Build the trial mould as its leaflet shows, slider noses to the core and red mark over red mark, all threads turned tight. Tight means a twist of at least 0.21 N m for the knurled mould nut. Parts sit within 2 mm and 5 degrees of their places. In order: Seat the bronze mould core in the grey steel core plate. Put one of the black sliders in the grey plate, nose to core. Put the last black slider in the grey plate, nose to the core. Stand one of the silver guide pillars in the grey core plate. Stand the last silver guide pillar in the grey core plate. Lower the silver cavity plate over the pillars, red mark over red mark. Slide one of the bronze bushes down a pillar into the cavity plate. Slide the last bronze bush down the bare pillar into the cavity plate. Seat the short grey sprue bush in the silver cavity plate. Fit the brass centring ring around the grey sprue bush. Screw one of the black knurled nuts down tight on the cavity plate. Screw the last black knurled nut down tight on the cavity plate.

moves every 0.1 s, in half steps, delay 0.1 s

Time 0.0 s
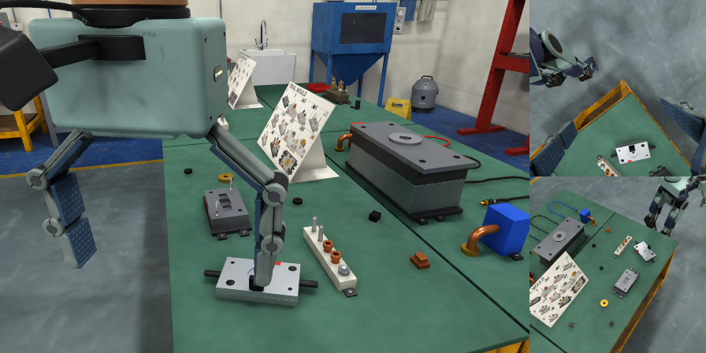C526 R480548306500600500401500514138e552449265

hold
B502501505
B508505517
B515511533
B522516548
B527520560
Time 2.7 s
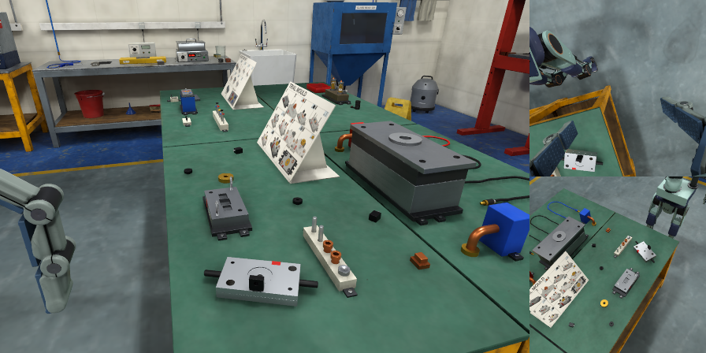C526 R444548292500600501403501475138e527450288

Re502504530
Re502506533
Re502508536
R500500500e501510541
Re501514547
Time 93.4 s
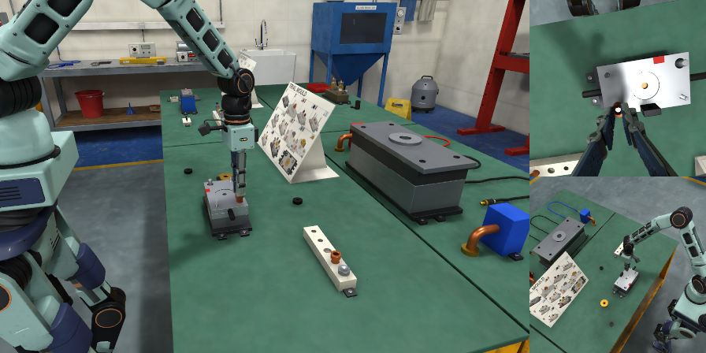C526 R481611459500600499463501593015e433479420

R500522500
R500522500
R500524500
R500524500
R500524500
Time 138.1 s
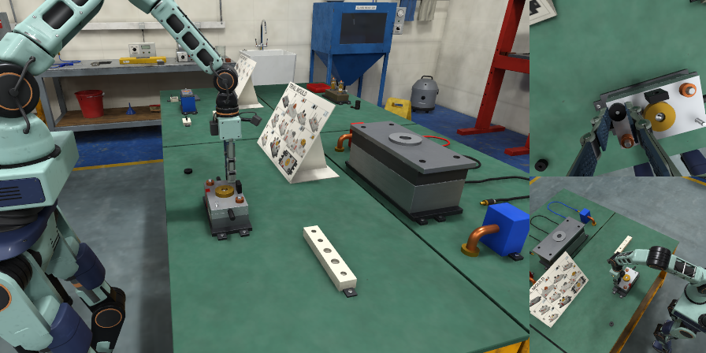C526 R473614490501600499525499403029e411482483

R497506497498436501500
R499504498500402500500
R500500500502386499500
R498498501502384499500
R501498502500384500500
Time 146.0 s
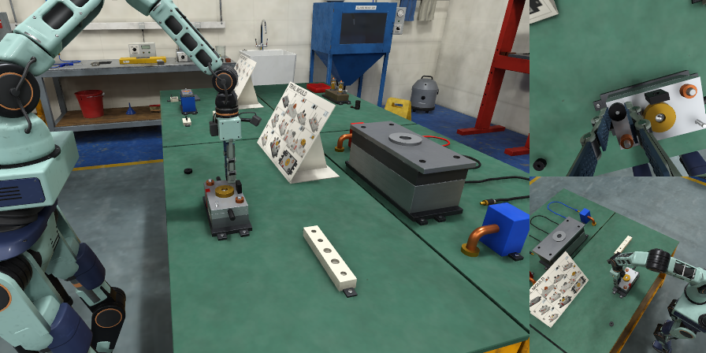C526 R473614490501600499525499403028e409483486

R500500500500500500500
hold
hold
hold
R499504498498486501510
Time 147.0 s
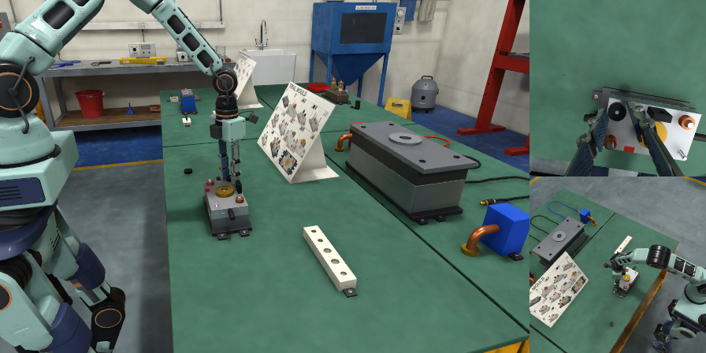C526 R472615489501600499574498433037e412482482

R500500503501386502500
R500500500501386502500
R503498500503386500500
R500500500500386500500
R500500500500386500500
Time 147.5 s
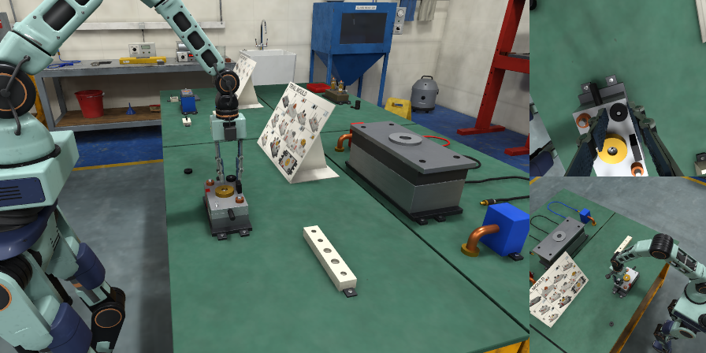C526 R473615489501600500594499534037e418478472

R500498503501384502500
R501498502501384502500
R500500500501386502500
R500500500503384500500
R500500500503382500500
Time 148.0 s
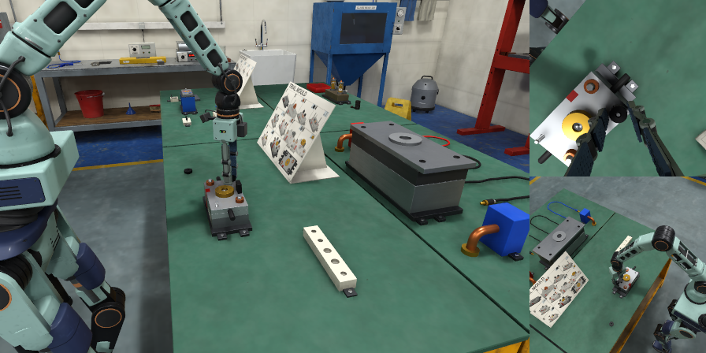C526 R473615490499600500513500599037e424478462

R500500500500384500500
R500500500500386500500e526508459
R500500500502384499500
R502500499503384500500
R498500501501386502500
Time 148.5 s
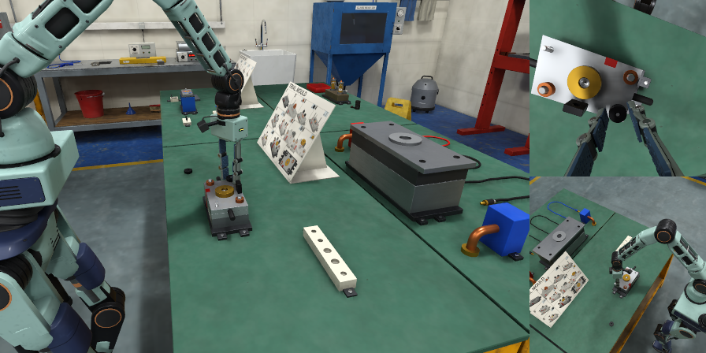C526 R473615489499600500417499556037e430479451

R500500500500388500500
R500500500502384499500
R500500500502384499500
R500500500502388499500
R500500500500384500500
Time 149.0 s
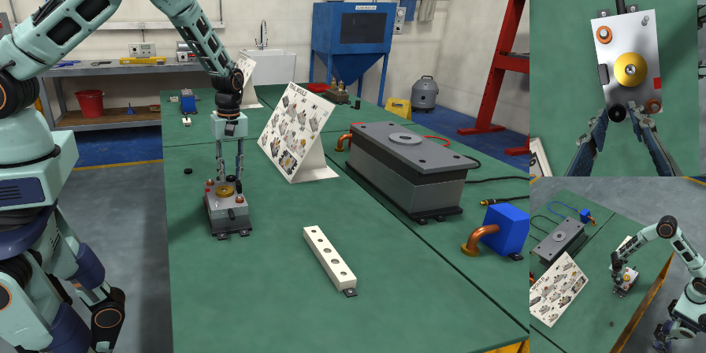C526 R473615490499600499412499453037e436483441

R500500500500384500500
R500500500500386500500
R500500500502384499500
R500500500503386500500
R500500500500384500500
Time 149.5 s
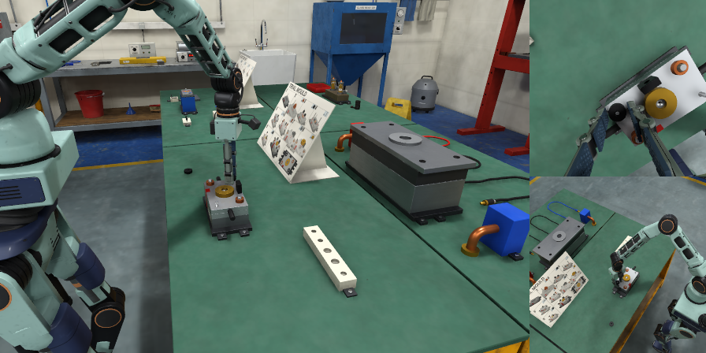C526 R473615490500600498490498400037e440488433

R500500500500392500500
R500500500500432500500e510518475
hold
hold
R498500501
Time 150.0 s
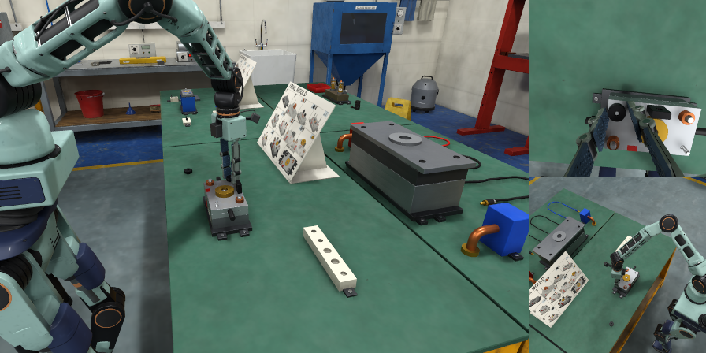C526 R473615489500600498560498420037e443493426

hold
hold
R500500500500502500463
R500500500500504500500
R500500500500512500500
R500500500500526500500
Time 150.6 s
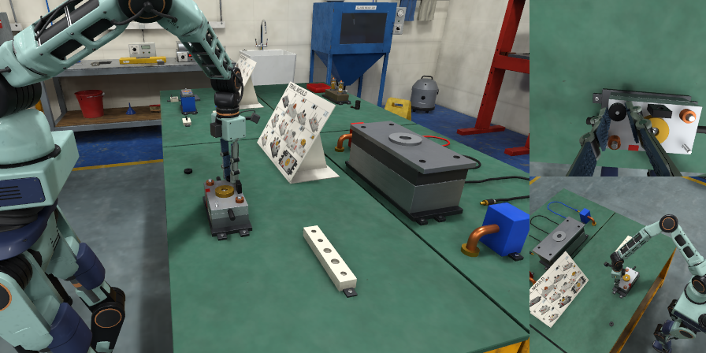C526 R473615490500600498557498418029e443493426

R500500500500562500500
R500500500500596500500
R500502500500614500500
R500502500500616500500
R500502500500614500500
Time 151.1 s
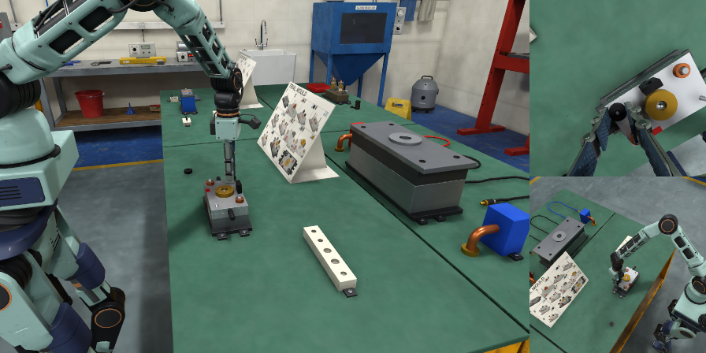C526 R473615490500600499485499401028e441488432

R499502498499618498500
R499502498499616498500
R499502498500616500500e482484531
R499502498500618500500
R497504497499614498500
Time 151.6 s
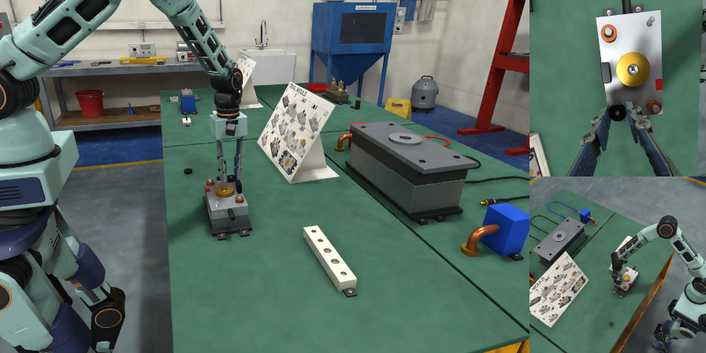C526 R473615490500600499405500468028e435483441

R497504497499616498500
R497504497498616501500
R497504497498616501500
R497504497498616501500
R497504497498616501500
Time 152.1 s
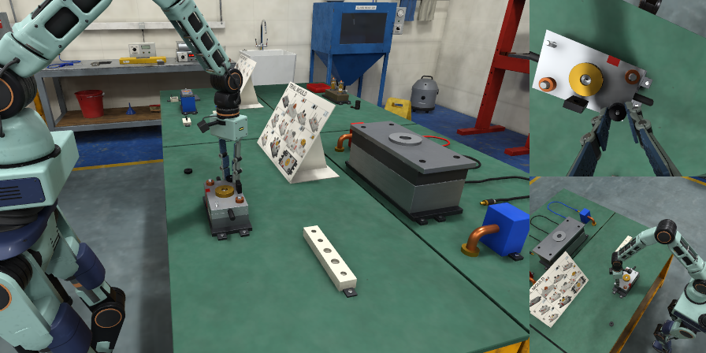C526 R473615490501600499429501570028e430479451

R496504498498614501500
R496504498498616501500
R496506498498616501500
R496506498500614500500e483502533
R496506498500614500500
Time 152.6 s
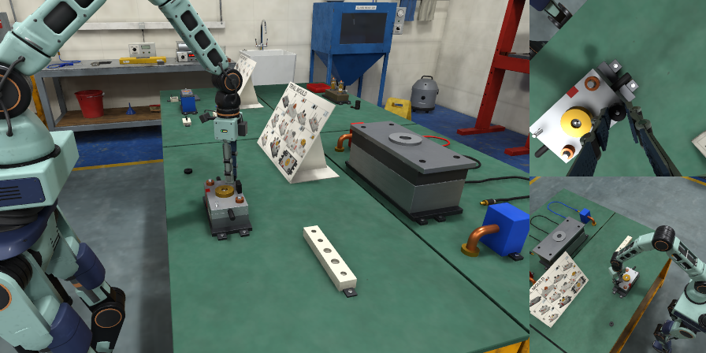C526 R473615490500600499529501596028e424478462

R496506498498614501500
R496506498498614501500
R496506498497614500500
R496506498497614500500
R496506498500614500500
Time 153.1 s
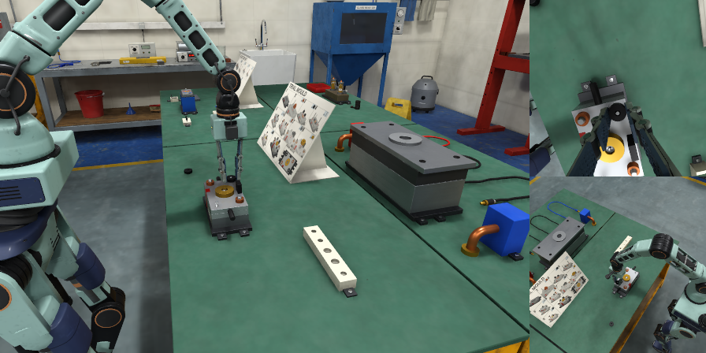C526 R473615490500600499598500518028e418479471

R497508497500616500500
R497508497497614500500
R497508497497618500500
R497508497497616500500
R499508496497608500500
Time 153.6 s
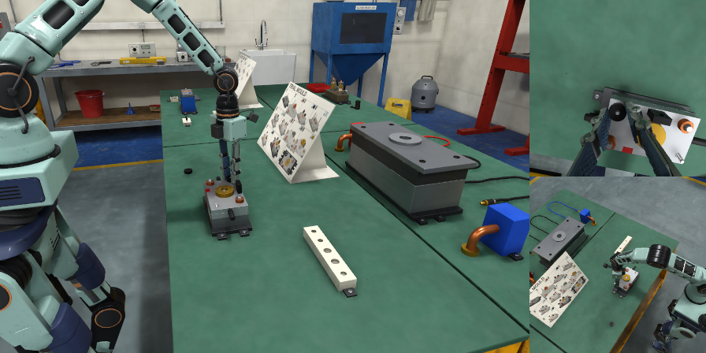C526 R473615490500600499569499428028e412482482

R499508496497566500500
R499508496498524501500
R499508496498504501500
hold
R500500500500500500500
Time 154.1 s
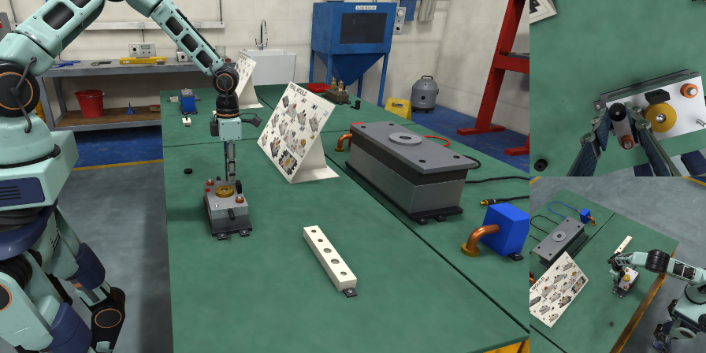C526 R473614490500600499524499403028e409484487

hold
hold
hold
R500504497498486501510
R499506496498468501508
R499508496500434500500
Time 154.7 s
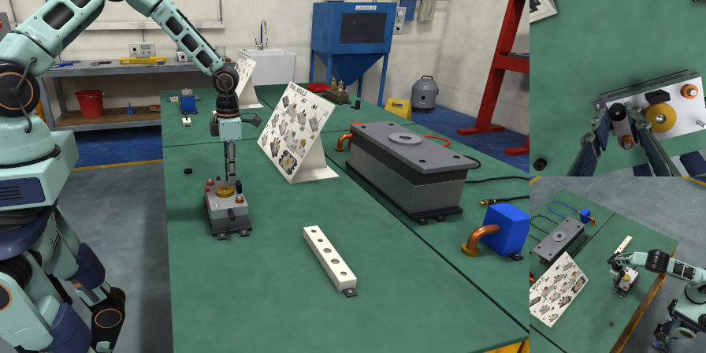C526 R473614490500600499528499404029e409484486

R497502500502402499500
R497500500500390500500
R498500501500384500500
R501500502502382499500
R500500500503384500500
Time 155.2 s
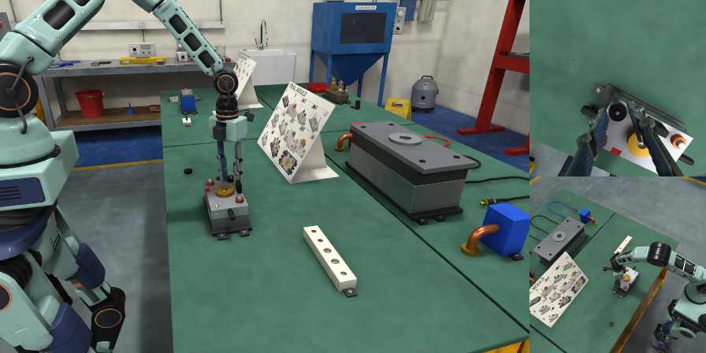C526 R473615490501600499591499459037e414481479

R500500500501386502500
R501500502502384499500
R498498501502384499500
R500498500500386500500
R501498502500384500500
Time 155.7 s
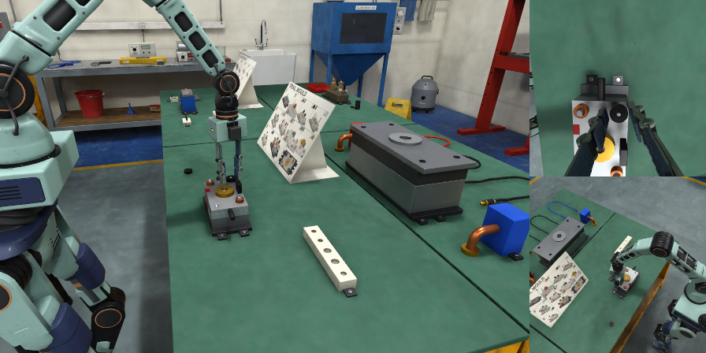C526 R472615490501600500578499562037e420478468

R500500500501386502500
R500500500503386500500
R500500500503384500500
R498500501500384500500
R500500500500386500500
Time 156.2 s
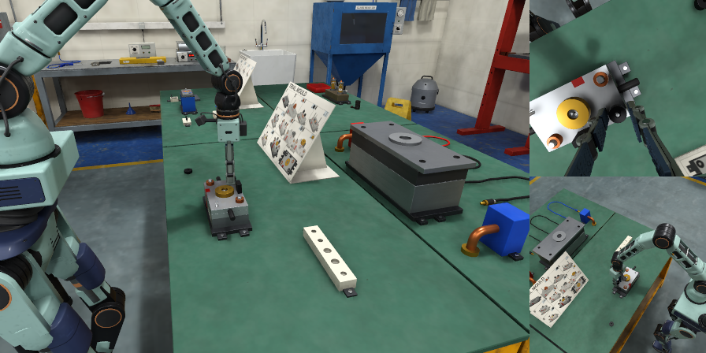C526 R472615490499600501480499598037e426478458

R500500500502386499500
R500500500502384499500
R500500500500386500500
R500500500500386500500e524514458
R500500500502384499500
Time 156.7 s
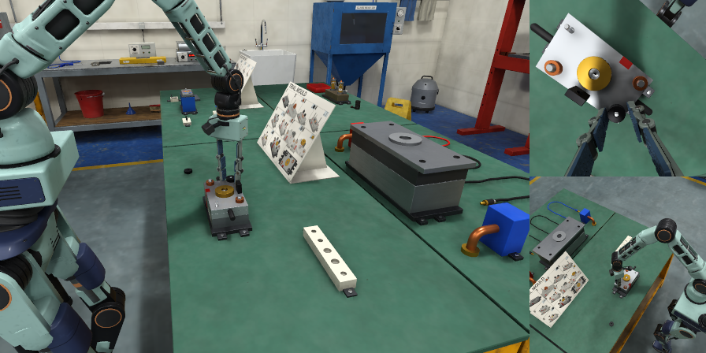C526 R472615490499600499404499528037e432480448

R500500500502386499500
R500498500500384500500
R500500500500386500500
R500500500502384499500
R500500500502384499500
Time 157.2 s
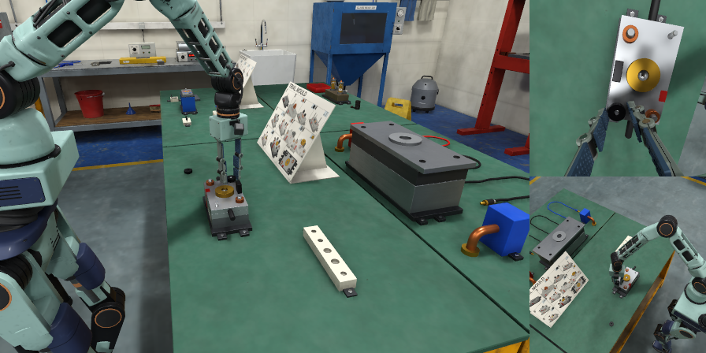C526 R472615490499600498424498435037e437485438

R500500500500386500500
R500500500500384500500
R500500500502384499500
R500500500502392499500
R500500500500434500500
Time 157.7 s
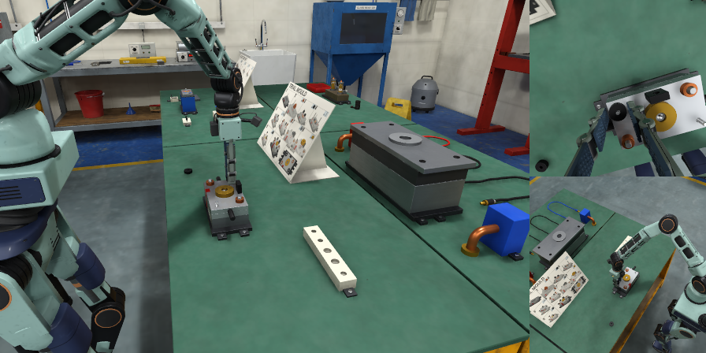C526 R472615490500600499534499406037e442490429

R500500500500476500500
hold
R500500500500500500500
hold
hold
R500500500500502500463
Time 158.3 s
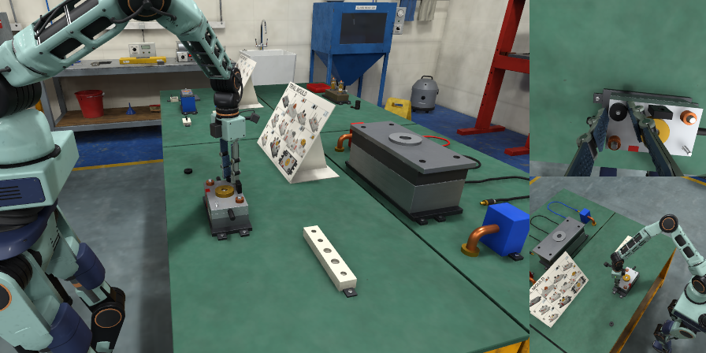C526 R472615490501600499560499420037e443492427

R500500500500506500500
R500500500500514500500
R500500500500526500500
R498500501500558500500
R498500501500592500500e490484519
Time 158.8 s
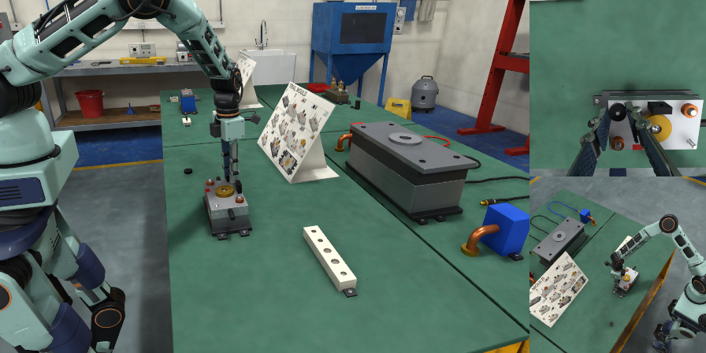C526 R473615490501600499546499411029e442491428

R498502501501608502500
R498502501501612502500
R497502500500608500500
R497502500500610500500
R497502500500610500500
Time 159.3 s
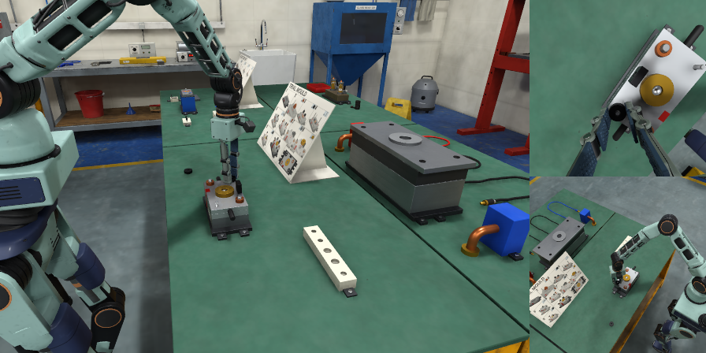C526 R473615490501600499449499414029e439486435

R497502500500608500500
R497502500500610500500
R497502500500610500500
R497504500500612500500
R497504500500610500500
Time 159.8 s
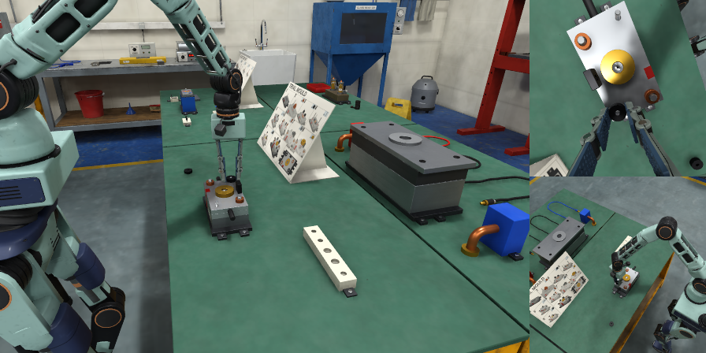C526 R473615490501600499400500490029e433481445

R497504500500612500500
R497504500500610500500
R496504498500610500500
R496504498500608500500
R496504498498610501500
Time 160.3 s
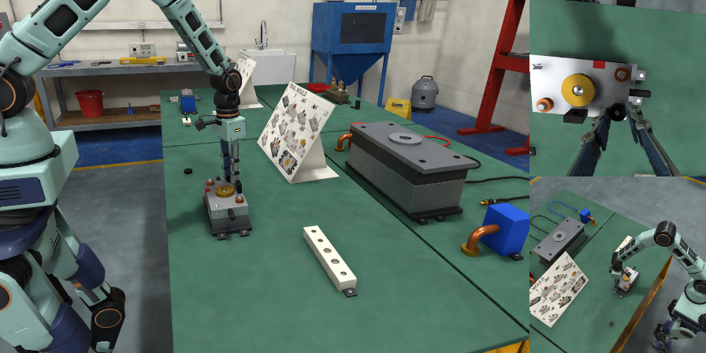C526 R473615490501600499450501587029e428478455

R496506498500610503500
R496506498501610502500
R496506498500610500500
R496506498498610501500e484504530
R496506498498610501500
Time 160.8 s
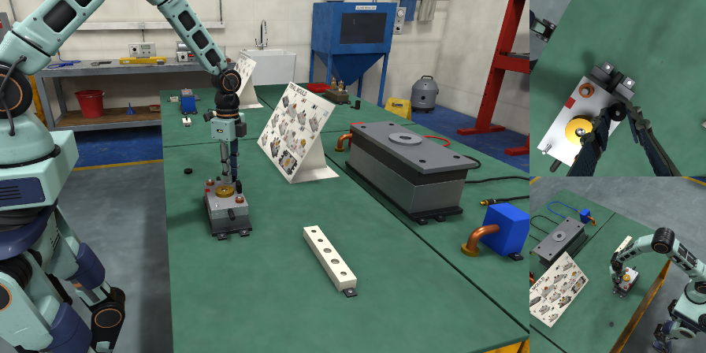C526 R473615490501600499540500591029e422478465

R496506498500608500500
R496506498500610500500
R496506498500610500500
R496506498500604500500
R496506498500580500500
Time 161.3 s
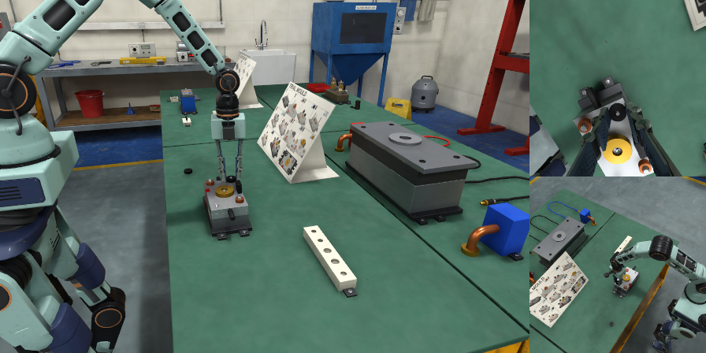C526 R473615490501600499599499510029e417479473

R496506498498556501500
R496506498498542501500
R496508498498542501500
R496508498498540501500
R497508497500540500500
